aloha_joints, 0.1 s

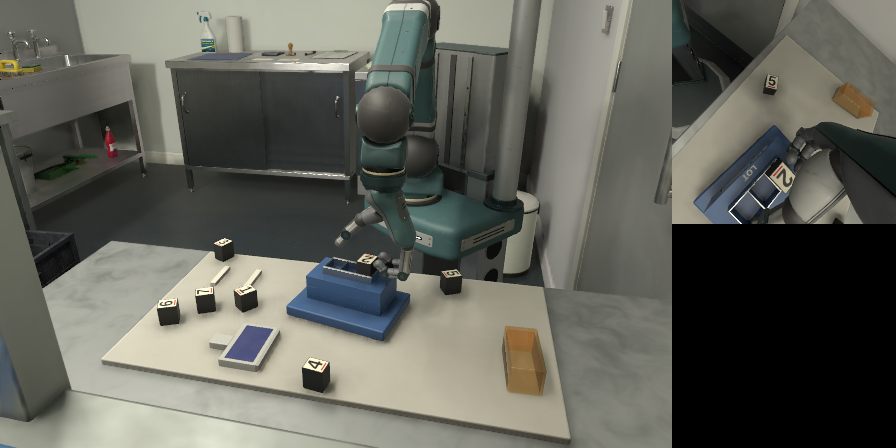R joints -40 20 92 66 -81, 448 284 924, 32 -51 -80, -40 70 -60, 51, tips 15 1 125, 23 66 95, 5 68 100. Torso joints 472. Base. Camera 915 849 1321, -54 -73 -41, -80 60 -2
[-0.696, 0.355, 1.610, 1.157, -1.406, 0.53, 0.015, 0.001, 0.125, 0.023, 0.066, 0.095, 0.005, 0.068, 0.100, 0.472, 0.000, 0.000, 0.000]

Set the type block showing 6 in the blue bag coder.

[-0.690, 0.339, 1.546, 1.237, -1.362, 0.54, 0.015, 0.000, 0.125, 0.023, 0.065, 0.095, 0.005, 0.067, 0.100, 0.472, 0.000, 0.000, 0.000]
